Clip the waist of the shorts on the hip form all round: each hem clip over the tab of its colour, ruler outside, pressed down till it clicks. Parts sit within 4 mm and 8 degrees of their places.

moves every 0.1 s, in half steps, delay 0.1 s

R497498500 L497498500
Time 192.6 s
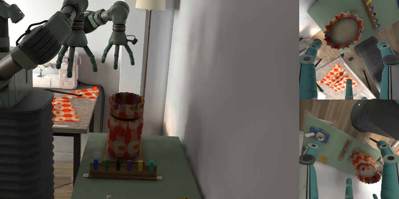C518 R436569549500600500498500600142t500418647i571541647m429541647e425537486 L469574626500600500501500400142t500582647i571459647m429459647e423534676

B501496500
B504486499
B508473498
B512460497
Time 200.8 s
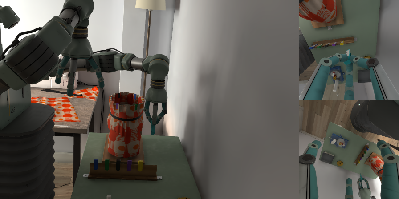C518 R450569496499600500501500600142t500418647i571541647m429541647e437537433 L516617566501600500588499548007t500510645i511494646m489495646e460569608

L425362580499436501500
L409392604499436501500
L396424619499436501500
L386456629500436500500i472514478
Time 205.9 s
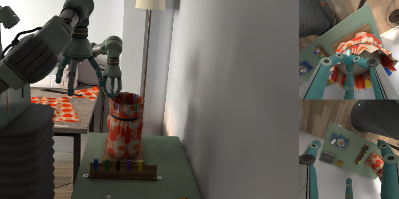C518 R450568496499600500501500600142t500418647i571541647m429541647e437537433 L464614627500600497494503600007t500511645i511495645m489496645e410575669

Lt500501500i501500500m499500500
L498490493t500502500i502499500m499499500
L506468481503508500500t500502500i502498500m498498500
L519444464506516500500t500503499i503497499m498497499
L546438423507536498500t500506499i505495500m494495500
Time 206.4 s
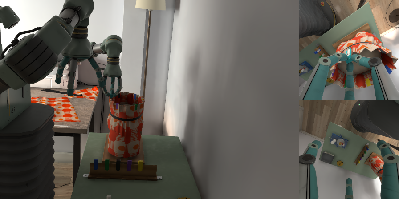C518 R450568496500600500501500600142t500418647i571541647m429541647e437537433 L465612625500600498496502600015t500517647i514494646m487495646e411574669

L569452385504554498500t500505500i505495501
L588474358503568500500t500505501i504497501m496496501
L594490348500572500500t500502501
L595500344500574500500
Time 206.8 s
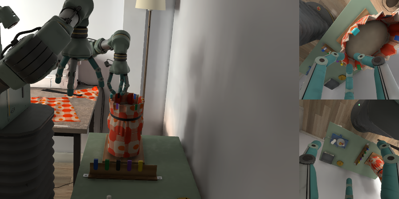C518 R450569496499600500501500600142t500418647i571541647m429541647e437537433 L478605606500600500529500596027t500522646i519489646m482490646e431566654

L594508345501576499500
L593524347501576499500
L590544352500576497500
L582576364499576499500
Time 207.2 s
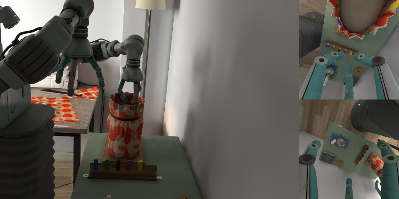C518 R450568496500600500501500600142t500418647i571541647m429541647e437537433 L492607585500600501561500579027t500522646i519489646m482489646e445564639

L572606382499576499500
L556636408499576499500
L543656431500576497500
L529668456500576497500
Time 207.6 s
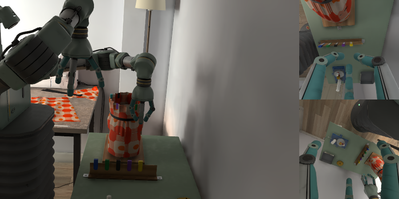C518 R450569496500600500501500600142t500418647i571541647m429541647e437537433 L504624566500600500588500547027t500522646i519489646m482489646e456570620

L516672474500572497500
L506656487499556499500
L501630496499536499500
L499584499
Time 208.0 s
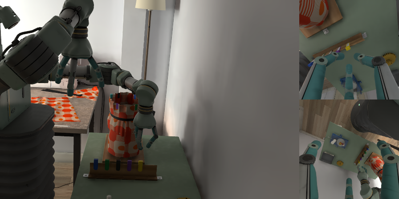C518 R450569496500600500501500600142t500418647i571541647m429541647e437537433 L507653561500600500599500510027t500522646i519489646m482489646e460588614

hold
hold
hold
hold
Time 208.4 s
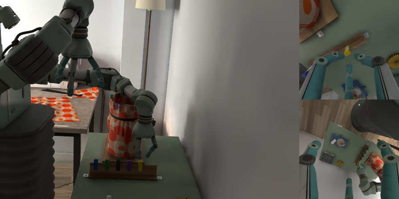C518 R450568496500600500501500600142t500418647i571541647m429541647e437537433 L507658561501600500600499507027t500522646i519489646m482489646e459591614

hold
hold
L499498501
L499498504
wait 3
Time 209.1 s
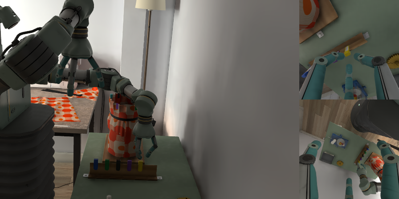C518 R450569496499600500501500600142t500418647i571541647m429541647e437537433 L507659562501600500600499507027t500522646i519489646m482489646e459591614

hold
L496516502501500501500
L496534504t500498500i498501500m501501500
L494546503t500496499i495502499m504502499
L497542503t500498500i498501500m502501500
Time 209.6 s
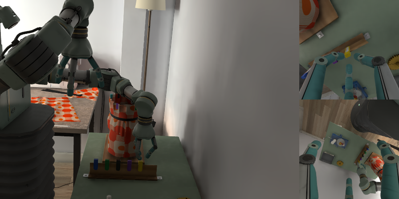C518 R450569496500600500501500600142t500418647i571541647m429541647e437537433 L507662562500600500600500507026t500521646i519490646m482490646e459594614

L497530500t500496501i497501501m503502501
L499516501t500497501i498501501m502501501
Lt500496500i497502500m503502500
Lt500494500i496503500m504503500
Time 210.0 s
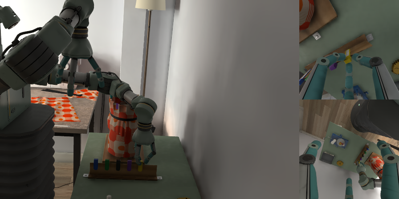C518 R450569496499600500501500600142t500418647i571541647m429541647e437537433 L507667562500600500600500507019t500517647i516491647m485491647e459596613

Li496503500m504502500
L497498500t500495500i496502500m504502500
Lt500496498i494503497m506503497
Lt500487492i483509489m517509489
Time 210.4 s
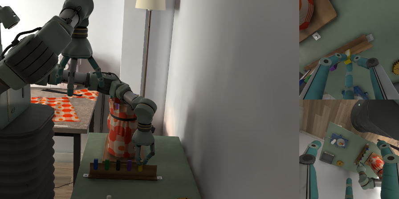C518 R450569496500600500501500600142t500418647i571541647m429541647e437537433 L507667562500600500600500507011t500512647i513493647m488493647e459596613

Lt500481487i475514481m525514481
Lt500483489i477513483m523513483
L497492500t500482489i475513482m525514482
L497466500t500481488i473514479m527515479
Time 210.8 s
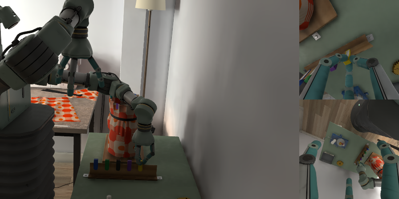C518 R450569496499600500501500600142t500418647i571541647m429541647e437537433 L507667562500600500600500507007t500509645i511494645m489494645e459597613

L499434501500502500500t500480487i472515478m528516478
L499402501500506500500
L497378500500514500500
L496356502499532501500m528515478
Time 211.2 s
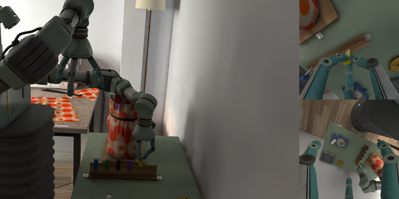C518 R450569496499600500501500600142t500418647i571541647m429541647e437537433 L507660562500600500600500506006t500509645i511494645m489494645e459592614

L496338504500550500500
L496328510500564500500
L495324520500570500500
L496326534500572500500
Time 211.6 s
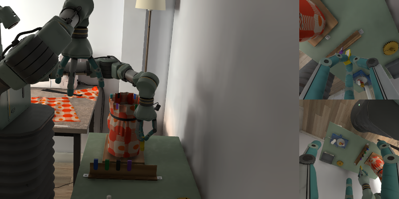C518 R450569496499600500501500600142t500418647i571541647m429541647e437537433 L507636563500600500599500484006t500509645i511494645m489494645e459575615

L495330550500574500500
L492342574500574500500
L489356595500576500500
L489384622500576500500
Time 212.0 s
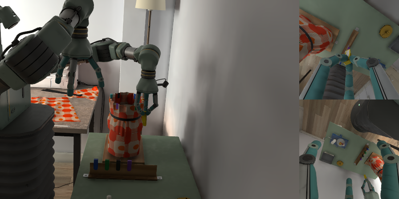C518 R450569496499600500501500600142t500418647i571541647m429541647e437537433 L506607572501600500582500443006t500509645i511494645m489494645e452553620

L489412644501576501500
L490446661501574501500
L487472669501574501500i471514478
L486490673500574500500
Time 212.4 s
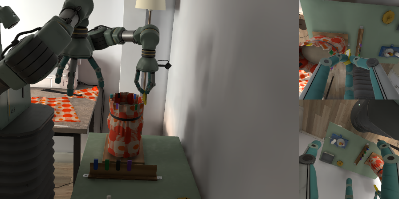C518 R450568496500600500501500600142t500418647i571541647m429541647e437537433 L505593594500600500553500415006t500509645i511494645m489494645e443545631

L486498671500574500500
L488502651500566500500
L489504622500554500500
L493504577501534501500
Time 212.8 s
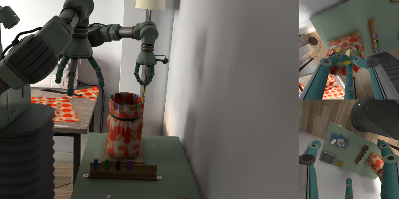C518 R450568496499600500501500600142t500418647i571541647m429541647e437537433 L503593620500600499518499402006t500509645i511494645m489494645e436546641

L495502538
Lt500481488m529515477
hold
L496496499501502499500
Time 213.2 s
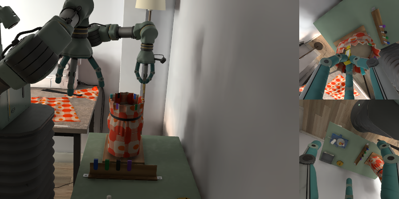C518 R450569496499600500501500600142t500418647i571541647m429541647e437537433 L503594627500600500507500400006t500509645i511494645m489494645e435546643

hold
hold
hold
hold
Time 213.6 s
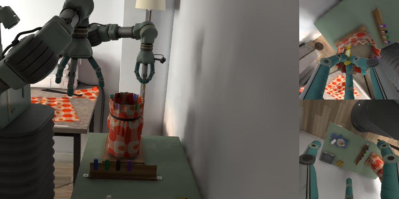C518 R450568496499600500501500600142t500418647i571541647m429541647e437537433 L503594628500600500506500400006t500509645i511494645m489494645e434546643

hold
L498498496
L497498494
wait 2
L497496497
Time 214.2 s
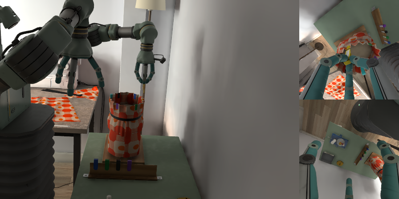C518 R450568496500600500501500600142t500418647i571541647m429541647e437537433 L503594627500600500506500400006t500509645i511494645m489494645e434546643

hold
Lt500481489i470513477m529514477
hold
L499506499
L499524499504498501500
L499540501
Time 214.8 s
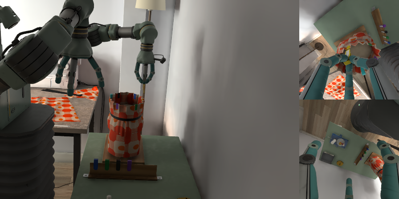C518 R450568496500600500501500600142t500418647i571541647m429541647e437537433 L503595627500600501506501400006t500509645i511494645m489494645e434546643

L499548501504498501500t500483489i471513478m529514478e513534506
L496544499
L491536498t500483490i472513479m528513479
L490532499
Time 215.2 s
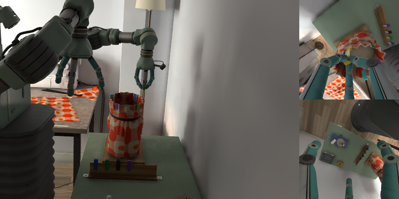C518 R450568496499600500501500600142t500418647i571541647m429541647e437537433 L503602627499600502507502400006t500509645i511494645m489494645e435550644

L491532498
L494536497
L499540499
L499540499
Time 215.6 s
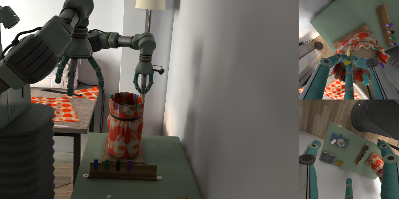C518 R450568496500600500501500600142t500418647i571541647m429541647e437537433 L502608627499600503507503400006t500509645i511494645m489494645e435554647

L499536499
L497526497t500484490i472512480
L497520497
L497516497
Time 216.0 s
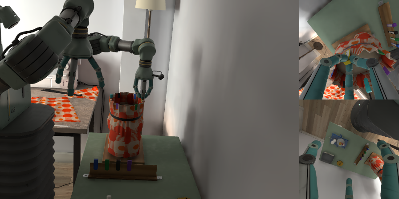C518 R450568496499600500501500600142t500418647i571541647m429541647e437537433 L502614627499600502507502400006t500509645i511494645m489494645e435557648

L497518500
L497518500
Li471512479
L497512500t500484490i471513478m529513478
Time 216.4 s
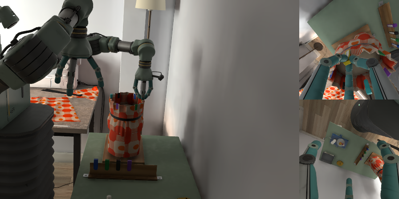C518 R450568496500600500501500600142t500418647i571541647m429541647e437537433 L502614627500600503507503400006t500509645i511494645m490494645e435558648

L497504500
L497498500
L497494500
L497492500t500483490i470513477m530514477
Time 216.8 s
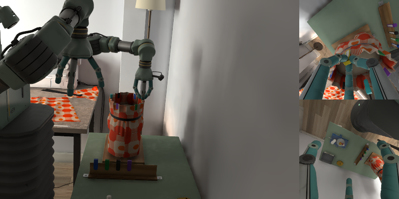C518 R450569496499600500501500600142t500418647i571541647m429541647e437537433 L502614627499600503507503400006t500509645i511494645m489494645e435557648

hold
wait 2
L497494500t500491495i483507490m517507490
L497496500t500499500i499500500m501500500
Lt500501500i501499500m499499500
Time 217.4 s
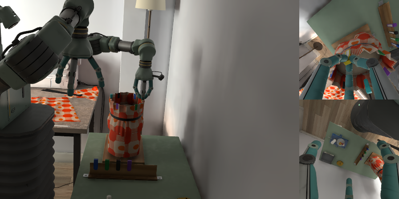C518 R450568496499600500501500600142t500418647i571541647m429541647e437537433 L502614627499600502507502400008t500510645i511494646m489494646e435557648

L497492497t500502500i502499500m498499500
L495470488499494499500t500503499i502498499m498498499
L493446469497486497500t500508500i505496500m494496500
L488442424497466497500t500509500i506495500
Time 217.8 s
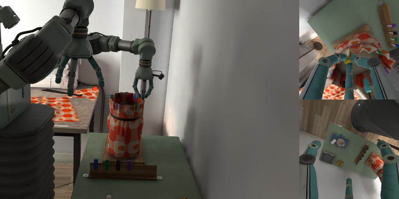C518 R450568496499600500501500600142t500418647i571541647m429541647e437537433 L502610626500600502510502401016t500514645i515492646m485492646e435556647

L483456382499446499500t500507501i504497501
L480476350499432499500t500504501i502499501
L479494335499424499500
L477508331499422499500
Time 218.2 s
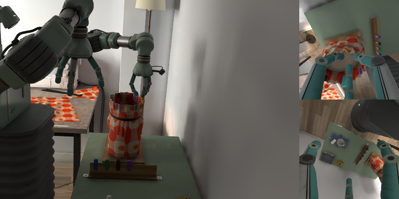C518 R450568496500600500501500600142t500418647i571541647m429541647e437537433 L500605609501600501536501407027t500521646i519489647m481489646e437553644

L476520333499422501500
L476540341499420501500
L477562350497420500500
L481590369499420499500
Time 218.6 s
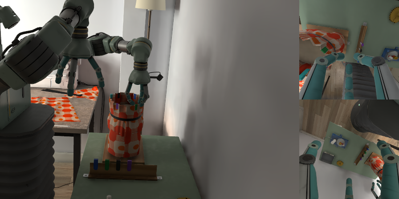C518 R450569496499600500501500600142t500418647i571541647m429541647e437537433 L498609583500600501571501430028t500522646i519489647m481489646e446555633

L483614388499420499500
L486636414499420499500
L490650437499420499500e535618461
L492658461499422499500e524626473
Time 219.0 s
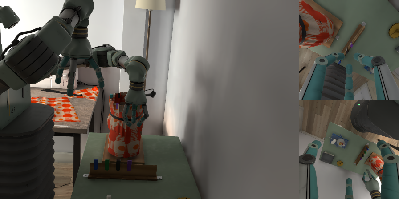C518 R450569496500600500501500600142t500418647i571541647m429541647e437537433 L495631565500600501596500471028t500522647i519489647m481489646e456571623

L495658476499426499500e513630480
L494640489499444499500e504610490
L496614496499464499500
L496574499
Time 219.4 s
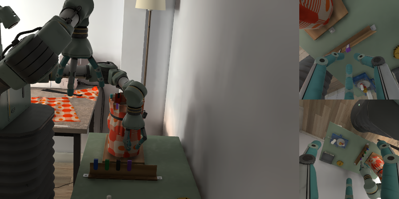C518 R450569496500600500501500600142t500418647i571541647m429541647e437537433 L495654561500600500600500504028t500522647i519489647m481489646e457589621

hold
hold
hold
hold
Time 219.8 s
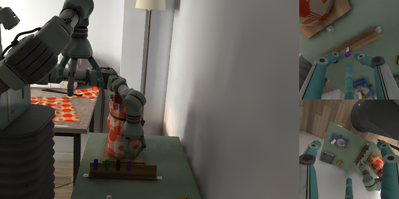C518 R450569496499600500501500600142t500418647i571541647m429541647e437537433 L495659561500600500600500507028t500522647i519489647m481489646e457592620

hold
hold
L499498501
L499498504
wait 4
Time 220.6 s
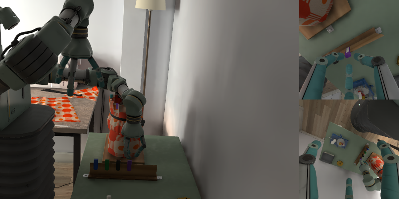C518 R450569496499600500501500600142t500418647i571541647m429541647e437537433 L495659562500600500600500507028t500522647i519489647m481489646e457592621

L496514499
L497530497t500498500i499501500m502501500
L497540497t500497499i495503498m504502499
L497540497t500497500i497502500m502501500
L497528500t500496500i496502500m503502500
